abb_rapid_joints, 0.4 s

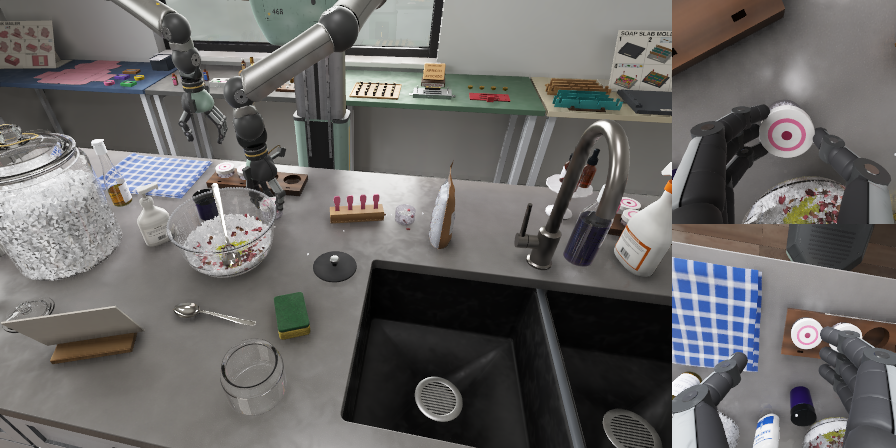R joints 101 52 -119 127 -70 -7 60, 398 -244 1057, 0 0 -100, -22 98 0, 78, tips 0 -50 145, 23 46 147, 0 46 147, -23 47 147. L joints 81 -2 -112 56 -73 3 31, 573 18 959, -2 10 -100, 48 87 7, 54, tips 0 39 144, 23 -24 146, 0 -32 146, -23 -23 147. Torso joints 925. Base. Camera 1437 415 1597, -77 -18 -62, -21 98 -3
T_ROB_R: MoveAbsJ [100.6,51.6,-118.7,127.5,-69.6,-7.1,60.1], vmax, fine, tool0;
T_ROB_R: g_MoveTo 78.2;
T_ROB_R: Set_thumb [0.0,-49.5,144.7];
T_ROB_R: Set_index [23.0,46.3,146.9];
T_ROB_R: Set_middle [0.0,46.4,146.6];
T_ROB_R: Set_ring [-23.0,46.5,146.9];
T_ROB_L: MoveAbsJ [81.2,-2.0,-111.7,55.8,-72.6,2.6,31.2], vmax, fine, tool0;
T_ROB_L: g_MoveTo 53.8;
T_ROB_L: Set_thumb [0.0,39.1,144.4];
T_ROB_L: Set_index [23.0,-23.6,146.5];
T_ROB_L: Set_middle [0.0,-32.4,146.4];
T_ROB_L: Set_ring [-23.0,-22.8,146.5];
Set_torso [925.4];
Set_base [0.0,0.0,0.0];

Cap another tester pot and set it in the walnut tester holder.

T_ROB_R: g_MoveTo 78.4;
T_ROB_R: Set_thumb [0.0,-49.1,144.7];
T_ROB_R: Set_index [23.0,46.0,146.8];
T_ROB_R: Set_middle [0.0,46.8,146.6];
T_ROB_R: Set_ring [-23.0,46.2,146.7];
T_ROB_L: MoveAbsJ [80.5,0.1,-110.5,55.0,-71.1,5.5,28.0], vmax, fine, tool0;
T_ROB_L: g_MoveTo 39.3;
T_ROB_L: Set_thumb [0.0,6.3,135.5];
T_ROB_L: Set_index [23.0,-4.8,140.5];
T_ROB_L: Set_middle [0.0,-14.7,142.3];
T_ROB_L: Set_ring [-23.0,-5.4,141.1];
Set_base [0.0,0.1,0.0];
